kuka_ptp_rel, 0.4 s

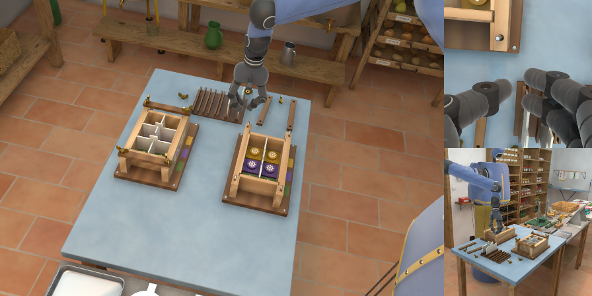R joints 109 54 -122 102 -71 7 121, 747 -428 122, 1 1 -100, 96 27 1, 10, tips 0 -17 176, 15 15 178, -15 15 178. Torso joints 774. Base. Camera 414 602 1108, 24 -62 -75, -89 -45 9

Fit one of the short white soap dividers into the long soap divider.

PTP_REL {A1 -2.49, A2 -2.97, A3 -0.88, A4 -15.17, A5 0.16, A6 4.57, A7 -10.93}
GRIP(10.2)
SET_torso({t1 3.4})
